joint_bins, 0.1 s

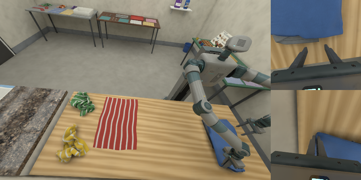R joints 82 5 -98 54 -101 60 -37, 819 18 830, 32 14 -94, -95 1 -32, 6. L joints 102 55 -123 116 87 -66 -31, 526 325 856, 0 0 -100, -100 1 0, 70. Torso joints 697. Base. Camera 891 -792 1752, -63 5 -77, -5 99 11

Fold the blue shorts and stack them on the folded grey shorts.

128 128 128 128 128 128 128 10 129 128 130 128 130 126 127 139 128 128 128 128
